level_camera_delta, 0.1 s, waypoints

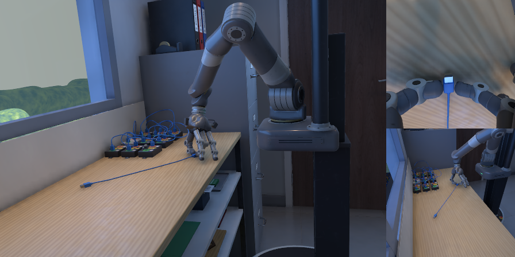R -21 371 1301, -15 95 -27, 53 -15 -83, 15, tips 0 -23 157, 30 101 174, 0 16 160, -30 93 176. Base. Camera 378, -2 19 98, 100 9 0

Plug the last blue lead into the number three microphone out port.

R500499500501500501507t500496500i500499500m500504499r500503500 B500500500
